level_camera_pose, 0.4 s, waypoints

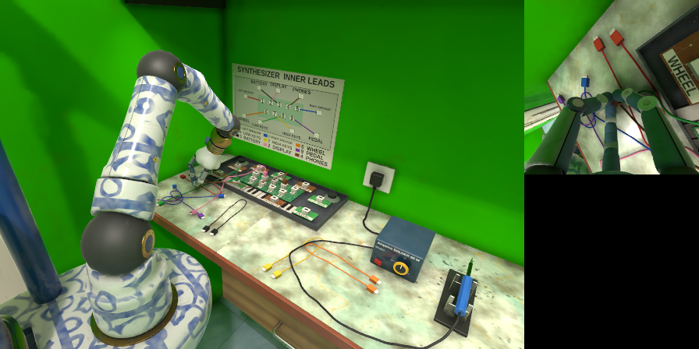R -221 514 907, -50 86 13, 83 52 -22, 3, tips 0 -6 146, 10 4 147, -11 5 147. Base. Camera 1427, 1 47 88, 100 -3 0
R445628477450586513583552478003t500500500i500500500m500500500 B500500500

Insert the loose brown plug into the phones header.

R449624469449586495586551507000t500511494i482491489m517491489
